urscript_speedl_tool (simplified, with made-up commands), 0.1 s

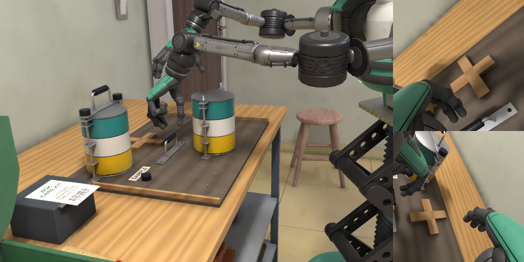R -60 236 1214, 0 100 0, -91 0 -42, 96, tips 15 -26 115, 22 119 115, 4 120 116, -13 121 113, -28 116 93. L -84 327 1024, 17 98 -6, 93 -18 -33, 31, tips 15 -23 124, 24 -69 125, 6 -69 125, -10 -40 65, -22 -39 59. Base. Camera 1241, -2 33 94, 100 5 0

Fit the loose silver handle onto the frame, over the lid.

right: speedl(in_tool([0.000, 0.000, 0.000, 0.00, 0.00, 0.00]), a=5)
right: rq_move(0)
right: set_thumb([0.000, 0.000, 0.000])
right: set_index([0.000, 0.000, 0.000])
right: set_middle([0.000, 0.000, 0.000])
right: set_ring([0.000, 0.000, 0.000])
right: set_little([0.000, 0.000, 0.000])
left: speedl(in_tool([0.010, -0.008, 0.039, 0.00, 0.00, 0.00]), a=5)
left: rq_move(180)
left: set_thumb([0.000, -0.032, -0.002])
left: set_index([-0.002, 0.039, -0.004])
left: set_middle([0.000, 0.037, -0.001])
left: set_ring([0.000, -0.010, -0.011])
left: set_little([0.000, 0.000, 0.000])
set_base([0.000, 0.000, 0.00])
